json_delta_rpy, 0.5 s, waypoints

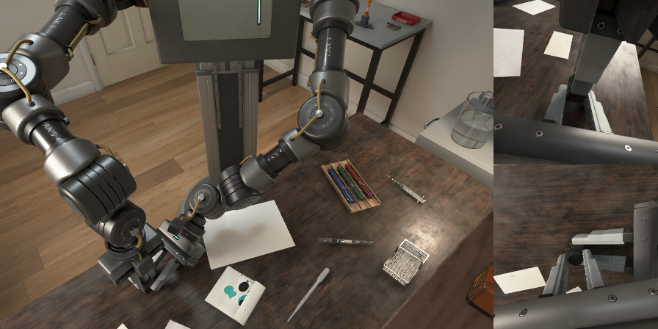R 592 -210 49, 0 0 -100, -70 72 0, 23. L 583 -200 16, 61 -64 -47, -72 -69 0, 27. Base. Camera 932 -19 707, -70 6 -71, 8 100 0

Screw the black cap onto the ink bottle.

{"right": {"position": {"x": 0.2, "y": -0.2, "z": -0.2}, "grip": 0.33}, "left": {"position": {"x": -0.1, "y": -0.3, "z": -0.2}, "rotation": {"roll": 0.0, "pitch": 0.1, "yaw": 0.7}, "grip": 0.43}}
